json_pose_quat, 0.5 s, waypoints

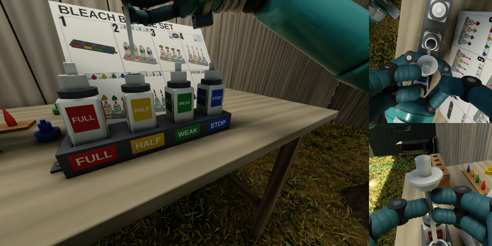R 406 83 222, -39 90 -21, 92 39 -6, 1, tips 0 -10 129, 12 8 130, -12 8 130. L 412 81 295, -2 -2 -100, 77 63 -3, 17, tips 0 17 129, 12 -17 131, -12 -17 130. Base. Head 0 25. Camera 188 0 147, 91 0 -42, 0 -100 0
{"right": {"position": [0.406, 0.083, 0.222], "rotation": [0.539, -0.445, -0.636, -0.327], "gripper": 0.001, "thumb": [0.000, -0.010, 0.129], "index": [0.012, 0.008, 0.130], "middle": [-0.012, 0.008, 0.130]}, "left": {"position": [0.412, 0.081, 0.295], "rotation": [0.007, -0.427, -0.904, 0.012], "gripper": 0.017, "thumb": [0.000, 0.017, 0.129], "index": [0.012, -0.017, 0.131], "middle": [-0.012, -0.017, 0.130]}, "base": [0.000, 0.000, 0.000], "head": [-0.001, 0.428]}

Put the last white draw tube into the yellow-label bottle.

{"right": {"gripper": 0.000, "thumb": [0.000, -0.005, 0.126], "index": [0.012, 0.004, 0.128], "middle": [-0.012, 0.005, 0.128]}, "left": {"position": [0.411, 0.080, 0.259], "rotation": [0.010, -0.428, -0.904, 0.016], "gripper": 0.006, "thumb": [0.000, 0.011, 0.129], "index": [0.012, -0.009, 0.130], "middle": [-0.012, -0.011, 0.130]}}
